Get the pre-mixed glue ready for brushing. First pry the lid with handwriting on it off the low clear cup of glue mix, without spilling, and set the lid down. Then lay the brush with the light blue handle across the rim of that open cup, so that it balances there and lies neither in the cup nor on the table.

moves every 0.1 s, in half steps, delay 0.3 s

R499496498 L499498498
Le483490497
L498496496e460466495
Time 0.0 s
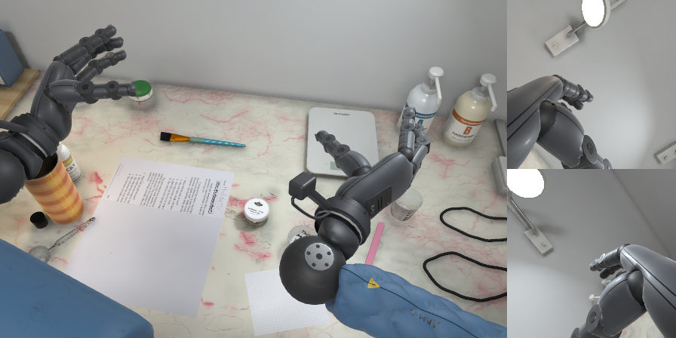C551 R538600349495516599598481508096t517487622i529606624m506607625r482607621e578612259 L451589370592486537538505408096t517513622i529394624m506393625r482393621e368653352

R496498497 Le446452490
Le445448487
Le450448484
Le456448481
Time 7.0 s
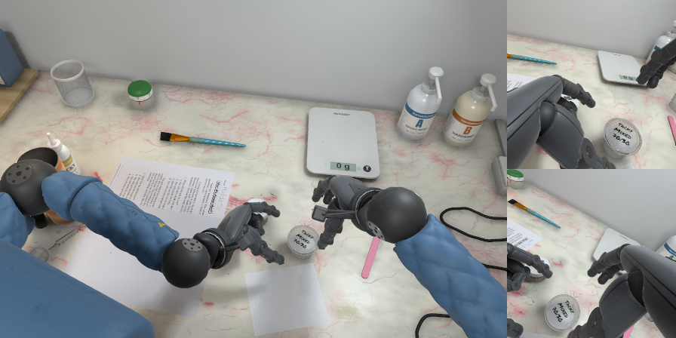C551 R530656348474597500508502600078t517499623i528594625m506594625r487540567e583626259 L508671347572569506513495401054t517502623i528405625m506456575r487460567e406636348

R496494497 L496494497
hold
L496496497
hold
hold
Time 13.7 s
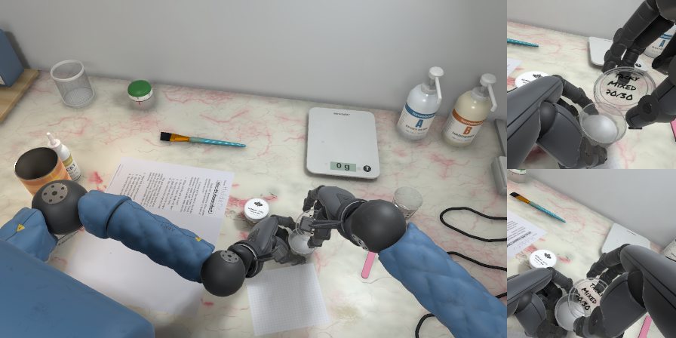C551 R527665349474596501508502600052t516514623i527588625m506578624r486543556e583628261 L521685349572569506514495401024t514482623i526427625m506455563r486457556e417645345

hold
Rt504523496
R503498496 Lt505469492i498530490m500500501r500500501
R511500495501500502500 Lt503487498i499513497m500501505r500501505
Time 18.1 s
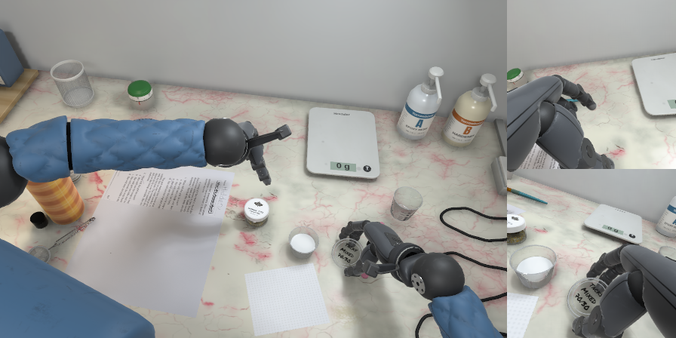C551 R547684344460592507509497600052t517514624i527587625m506577624r486543556e585651242 L501655379536593504526494404047t517497624i527410625m506456575r487460567e417596325

R497494499t500499500i500501500m500501500 L463506529500498500500t500489500i499510500e474518533
R499486498t500497500i500501500m500502500 L449512542t499500500i500499500e458532551
R499470494t500497500i500502500m500503500 L439516554t500492499i499507499m500500499r500500499e440544560
R499458485t500497500i500502500m500503500 L431516560t500501500i500503500m500500501r500500501e436550560
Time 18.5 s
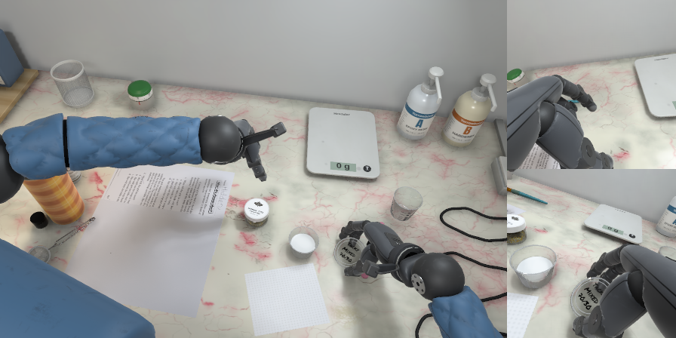C551 R547684344460592507509497600052t517514624i527588625m506577624r486543556e585651242 L499656382536593504526494404039t517491624i527415625m506456575r487460567e415597326

R500448473t500492500i501506500m500509500r500499502 L428516562500498500500t500498500r500500501
R501438462t500487500i501511500m500514501r500499505 L428516562t500496500i499506499m500500501r500499500
R503434447i501507501m500513501r500499505 L428514562t501484498i499517497m500500497r500500497
R503432441i500503500m500508500r500499505 L427516564498498501500t500501500i500501500m500500499r500500499
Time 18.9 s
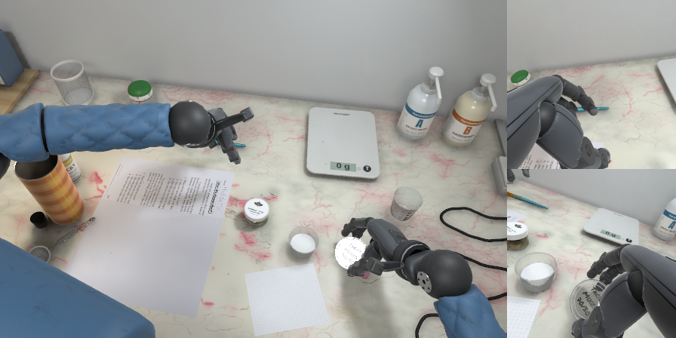C551 R547678342460592506509497600059t517510624i528591625m506580624r486543556e585651241 L485660395536593504527493404031t517487623i526421625m506456575r487460567e402604338

R504438445i500498500r500499505 L428518563t500503501i501494501r500500501
R503448452i500497500r500499504 L430518563t500507501i501491501e468528517
R501462466i500497500m500501500r500499503 L436518555t500502500m500500501r500500501e476524514
R500474478 L447514546
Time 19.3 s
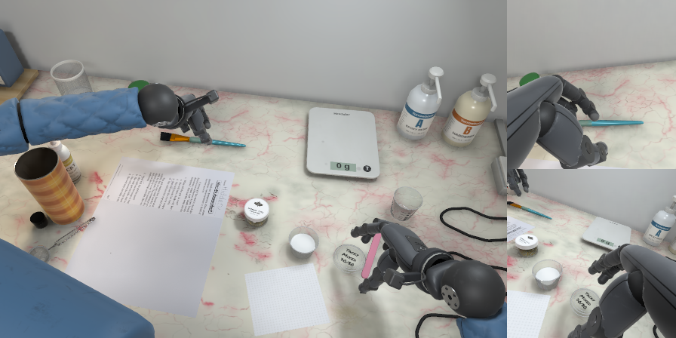C551 R548664331460592507509496599082t516498624i528599625m506595624r487541563e584657237 L469664409536593503528493404022t517481623i526429624m506456574r487460565e391609344

R499486489 L462510532
L476506518
L487502506
L496498500
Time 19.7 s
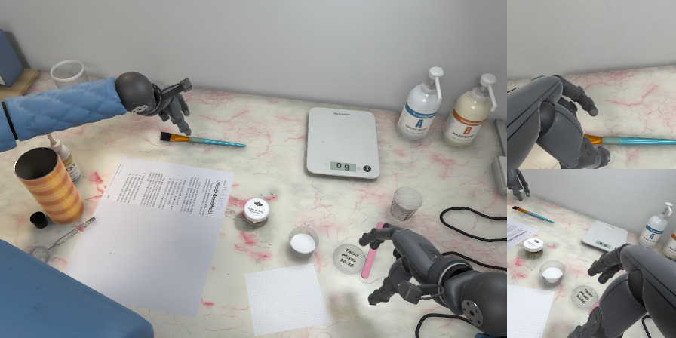C551 R549657324460592507509497600081t516498624i528596625m506596624r487540566e583659235 L456668421536593503528492404029t517485624i526423625m506456575r487460567e384614346

R498496496
hold
hold
hold
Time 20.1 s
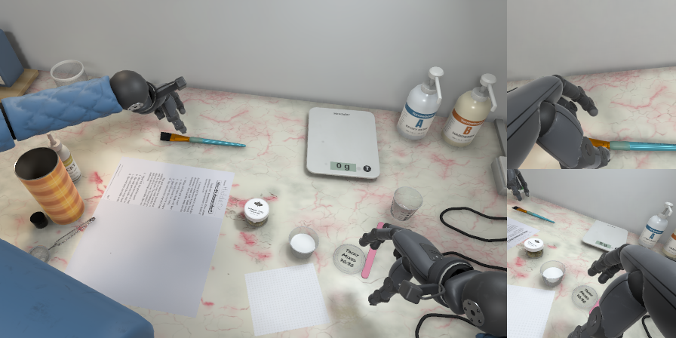C551 R549657324460592506509497600081t516498624i528596625m506596624r487540566e583659235 L455669423536593503528493404029t517485623i526423625m506456575r487460567e382616347

L501502497499500503500t500494500i500504500
L505508496
L509520496500500504500i500504500
L514528498500500509500t500496500i500504500
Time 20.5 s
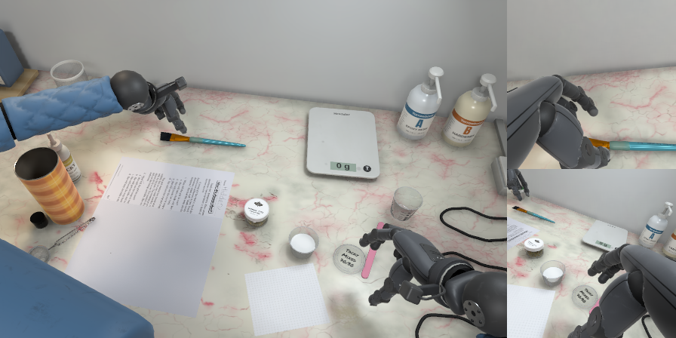C551 R549657324460592506509497600081t516498624i528596625m506596624r487540566e583659235 L455669423535593503529493404029t517485623i526423625m506456575r487460567e382616347

L521534497499500512500t500496500i500504500
L520538495499500512500i500504500
L515534495500502509500t500496500i500504500
L512530497498502505500t500496500i500504500e531518500
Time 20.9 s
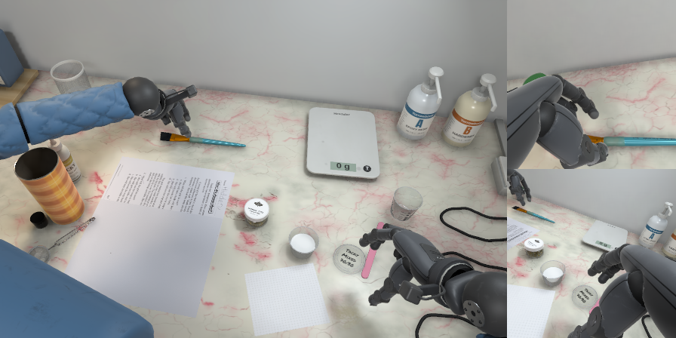C551 R549657324460592506509497600081t516498624i528596625m506596624r487540566e583659235 L458675422530595502529493404019t517478624i526428625m506456575r487460567e387618348

L508522498499500503500t500496500i500504500e524516499
L504512498t500496500i500504500
R497496499 L501506497t500496500i500504500
L499504498t500496500i500504500
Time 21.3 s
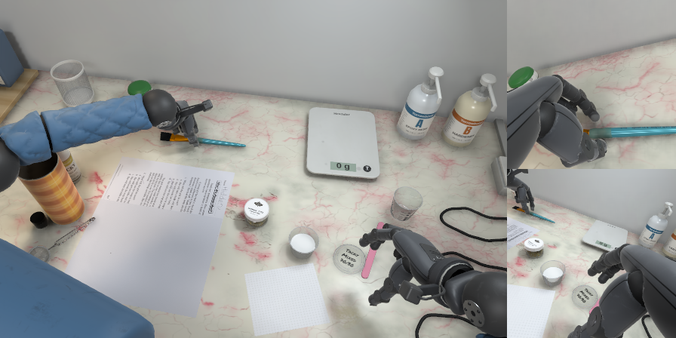C551 R549657324460592506509497600081t516498624i528596625m506596624r487540566e583659235 L461683422524597501528494404012t517474624i525433625m506456575r487460567e394622348

Lt500496500i500504500
Lt500496500i500504500
Lt500495500i500504500
Lt500499500i500501500
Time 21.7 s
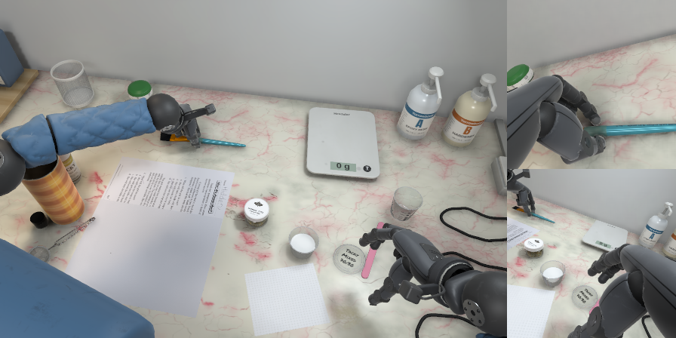C551 R549657324460592506509497600081t516498624i528596625m506596624r487540566e583659235 L462685422524597501528494404005t517469624i525438625m506456575r487460567e396623348

Lt500495498i499505498m500500499r500500499
L496498497t501492497i499509497m500500497r500500497
L496496497t501490496i499510496
L496492497t501490497m500500497r500500497
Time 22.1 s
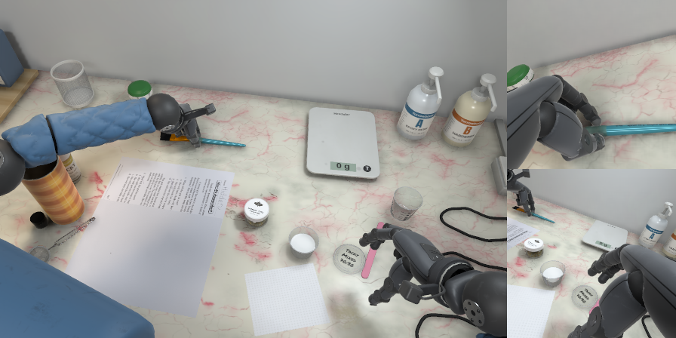C551 R549657324460592506509497600081t516498624i528596625m506596624r487540566e583659235 L462685422524597501528494404003t517467624i525440625m506456575r487460567e396623348

L498484496m500500497r500500497
L501472493500502500500t502490498m500500497r500500497
L506460488500506500500m500500497r500500497
L516446477500510500500
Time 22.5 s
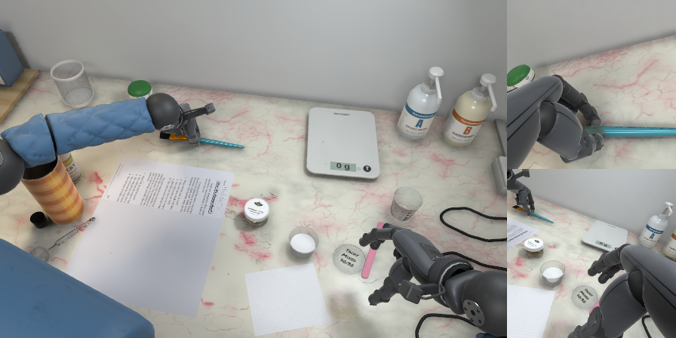C551 R549657324460592506509497600081t516498624i528596625m506596624r487540566e583659235 L462684422524597501529494404001t516466623i525441624m506456571r487460563e395623348

L526436465500516500500t503490497m500500497r500500497
L536436454500522500500e503472488
L543442446500526500500i499509497m500500497r500499498e506470486
L551456435500530500500
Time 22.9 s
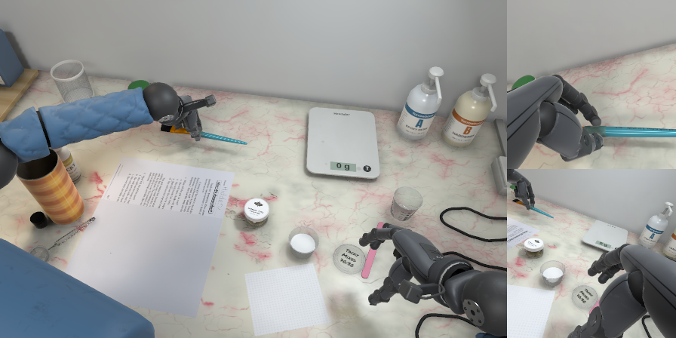C551 R549657324460592506509497600081t516498624i528596625m506596624r487540566e583659235 L465675419524597500523494403001t516466623i525441624m506456568r487459560e395619347

L554474432500532500500
L556484431499534498500t503491497m500499498r500499499
L558494427499536498500
L558498427500536500500e520502499
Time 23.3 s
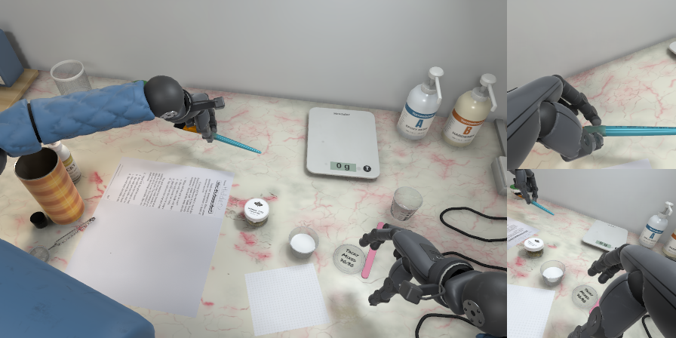C551 R549657324460592506509497600081t516498624i528596625m506596624r487540566e583659235 L475664406523597495502494400001t516465623i525441625m506456565r487459558e395612344

L558498427500536500500e523502498
L560496427500536500500e527508496
L558498427499536498500e533522504
L560498427499536498500e531540509
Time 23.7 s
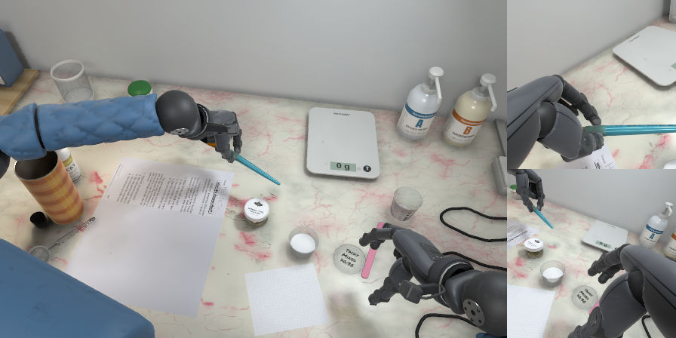C551 R549657324460592506509497600081t516498624i528596625m506596624r487540566e583659235 L489663390521597489475495403001t517466623i525441625m506455563r487458557e397611343

L558498427500534500500e533560513
L558498427500534500500e541556507
L557498430499534498500e547534495
L556500431499534498500e548522488
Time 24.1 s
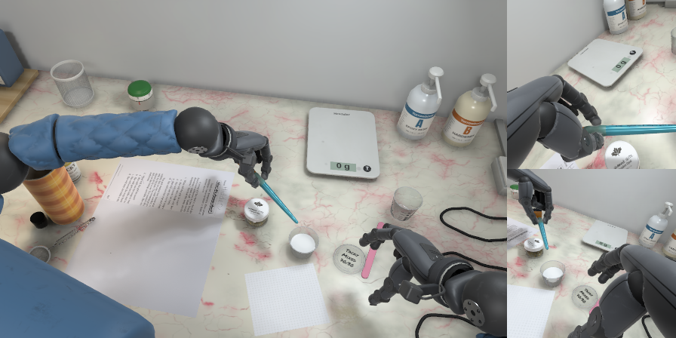C551 R549657324460592506509497600081t516498624i528596625m506596624r487540566e583659235 L503663374517597483449494414001t517466623i525441625m506455563r487458557e403615344

L551504435500532500500e548516484
L543508446500526500500e541510483
L533508458501520497500e531508487
L521506470501514497500
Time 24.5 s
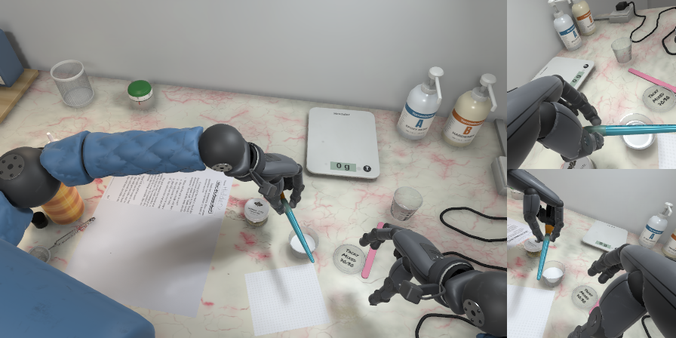C551 R549657324460592506509497600081t516498624i528596625m506596624r487540566e583659235 L515664358512597479428494430001t517466623i525441625m506455563r487458557e412623343

L512504483500508500500
L505500491
hold
hold
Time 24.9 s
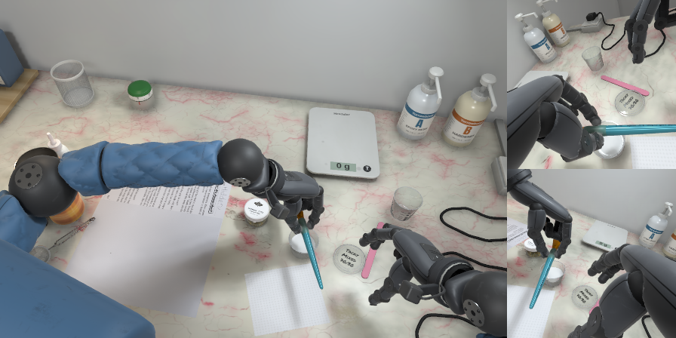C551 R549657324460592506509497600081t516498624i528596625m506596624r487540566e583659235 L522666350510597478419495441001t517466623i525441625m506455563r487458557e419624340

hold
L497500499
L497506499499500498500
L495514498
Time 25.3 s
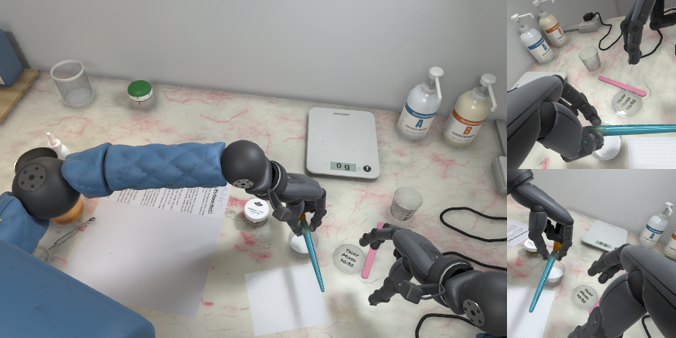C551 R549657324460592506509497600081t516498624i528596625m506596624r487540566e583659235 L523666350509597478419494442001t517466623i525441625m506455563r487458557e420624340

L495520498
L497520499
L497518499
L496514497
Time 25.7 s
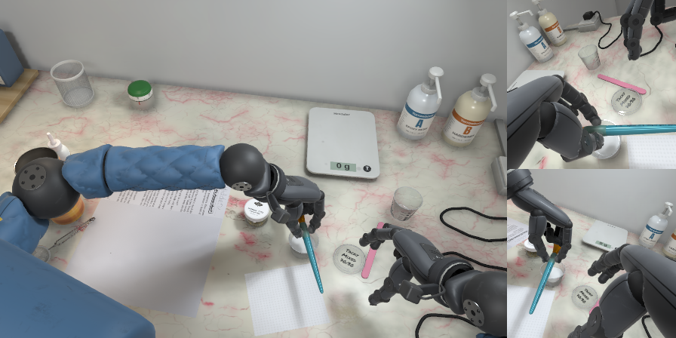C551 R549657324460592506509497600081t516498624i528596625m506596624r487540566e583659235 L523669350510597477419495442001t517466623i525441625m506455563r487458557e420625340

L496510497
L499504498
L499500498
hold
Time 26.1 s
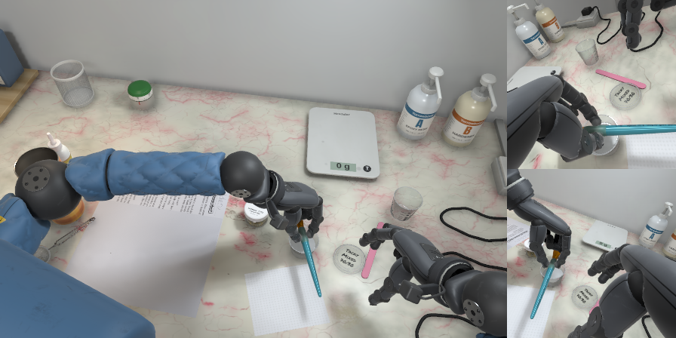C551 R549657324460592506509497600081t516498624i528596625m506596624r487540566e583659235 L523673350510597477419495442001t517466623i525441625m506455563r487458557e419628341

hold
hold
Lt501495499i499505498
Lt501500500i500501500
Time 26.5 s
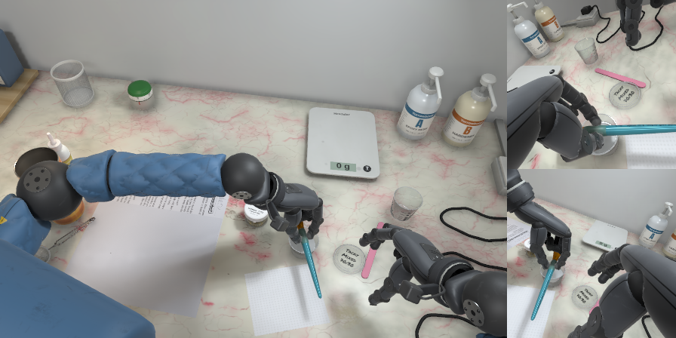C551 R549657324460592506509497600081t516498624i528596625m506596624r487540566e583659235 L523674350510597477419495442001t517466623i525441625m506455563r487458557e419628341

Lt500501500i500499500
Lt500501500i500498500
Lt500502500i500498500
Lt500503500i500497500
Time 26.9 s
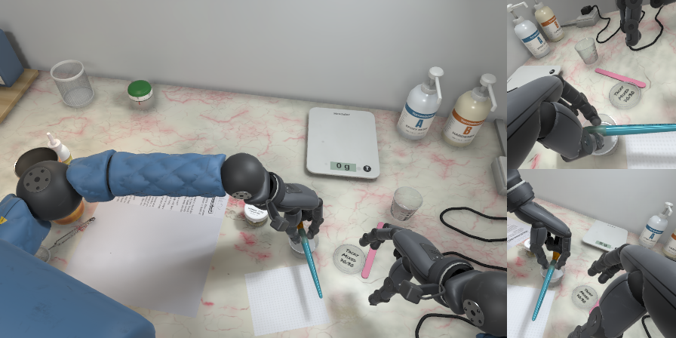C551 R549657324460592506509497600081t516498624i528596625m506596624r487540566e583659235 L523674350510597477419495442003t517467623i525440625m506455563r487458557e419628341

Lt500509500i501492500m500501504r500501504
Lt500510500i501491500m500502507r500501505
Lm500502508r500501505
Lm500500506r500501505
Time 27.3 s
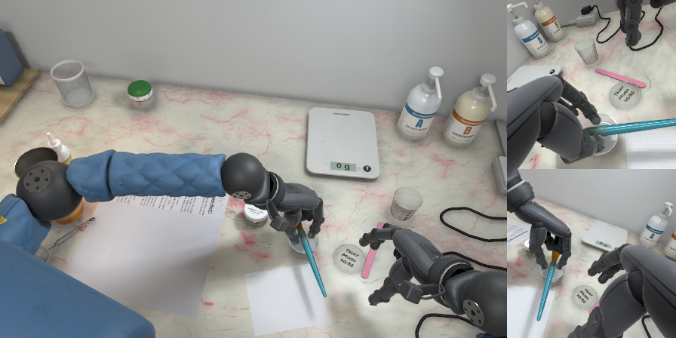C551 R549657324460592506509497600081t516498624i528596625m506596624r487540566e583659235 L523674350510597477419495442007t517470623i525437625m506455563r487458557e419628341

Lt500502500m500499505r500501505
Li500499500
L497496499
L497492499m500500501
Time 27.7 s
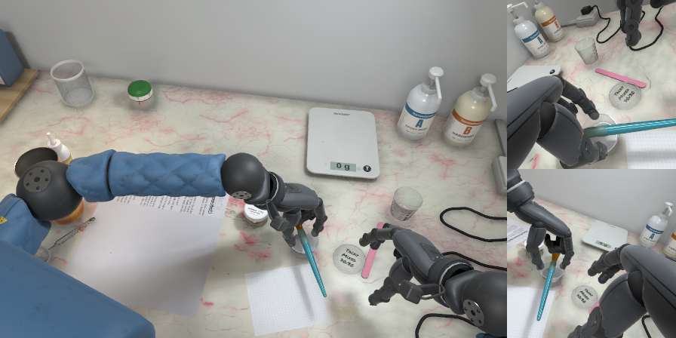C551 R549657324460592506509497600081t516498624i528596625m506596624r487540566e583659235 L523674350510597477419495442019t517478623i526429625m506457572r487460564e419628341

L496484497
L493474495
L485462492
L475450485
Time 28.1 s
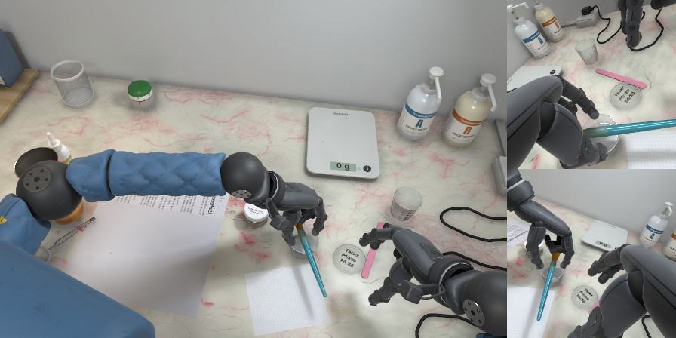C551 R549657324460592506509497600081t516498624i528596625m506596624r487540566e583659235 L523673350510597477419495442020t517479623i526428625m506456575r487460566e419628341

L461438479e467464505
L449428472e455452504
L445428469
L449434469
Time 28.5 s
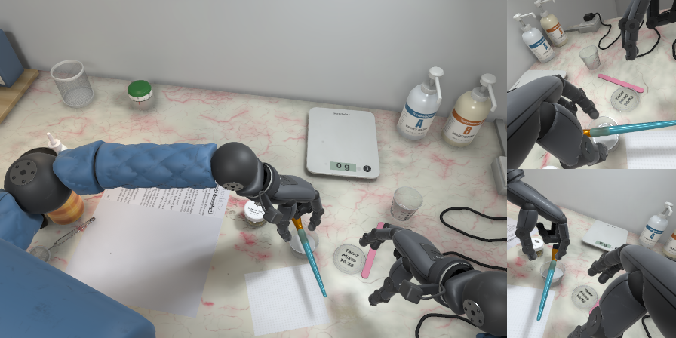C551 R549657324460592506509497600081t516498624i528596625m506596624r487540566e583659235 L519664348510597478419495442020t517479623i526428625m506456575r487460566e416624342

Re501496502 L459448475e466462494
L472466483e480464490
L484480490e487484495
Le499496498
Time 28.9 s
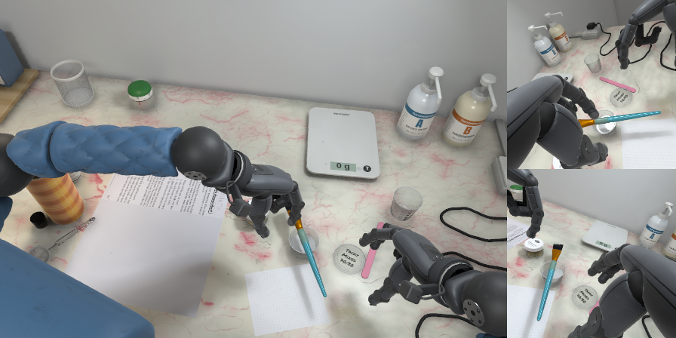C551 R549657324460592506509497600081t516498624i528596625m506596624r487540566e583659235 L508650341510597478419495442020t517479623i526428625m506456575r487460566e406614342

hold
hold
hold
L496496497
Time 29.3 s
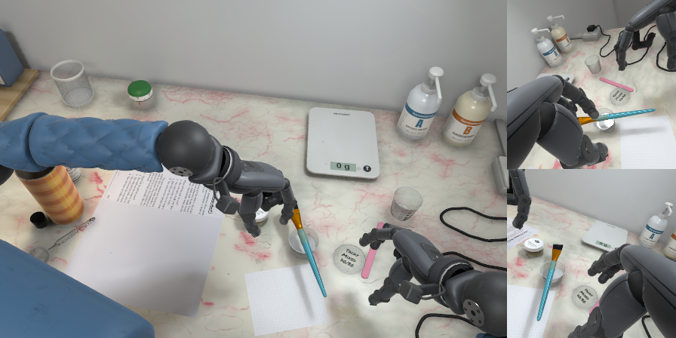C551 R549657324460592506509497600081t516498624i528596625m506596624r487540566e583659235 L505646340510597478419495442020t517479623i526428625m506456575r487460566e402608340

hold
hold
hold
hold
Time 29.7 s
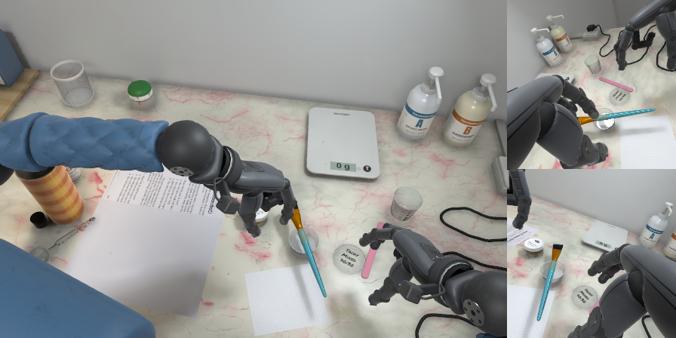C551 R549657324460592506509497600081t516498624i528596625m506596624r487540566e583659236 L505646340510597478419495442020t517479623i526428625m506456575r487460566e402608340

hold
hold
hold
hold
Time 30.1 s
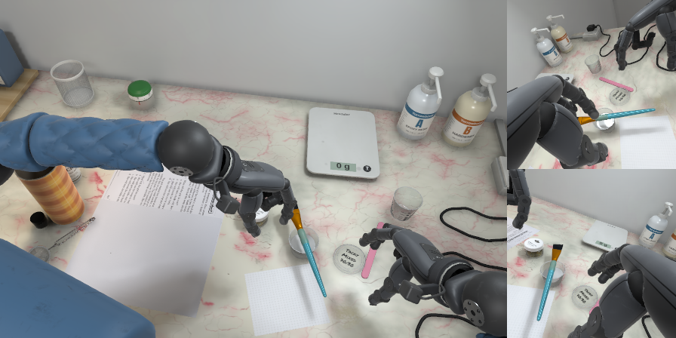C551 R549657324460592506509497600081t516498624i528596625m506596624r487540566e583659235 L505646340510597477419495442020t517479623i526428625m506456575r487460566e402608340

hold
hold
hold
hold
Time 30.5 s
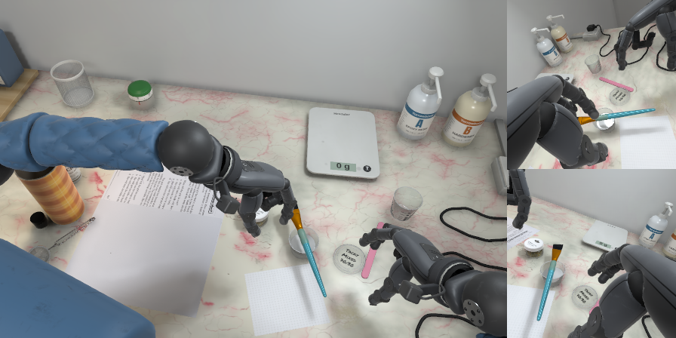C551 R549657324460592506509497600081t516498624i528596625m506596624r487540566e583659235 L505646340510597477419495442020t517479623i526428625m506456575r487460566e402608340

hold
hold
hold
hold
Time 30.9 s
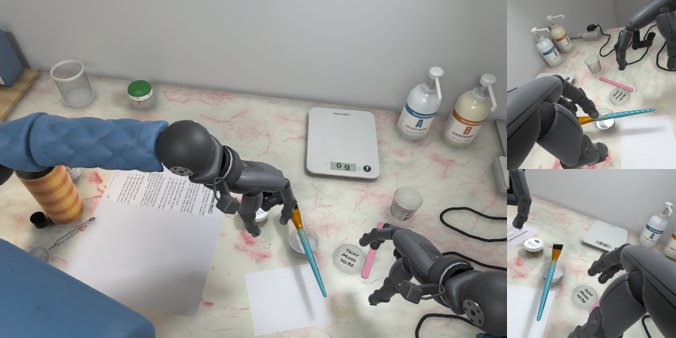C551 R549657324460592506509497600081t516498624i528596625m506596624r487540566e583659235 L505646340510597477419495442020t517479623i526428625m506456575r487460566e402608340

done
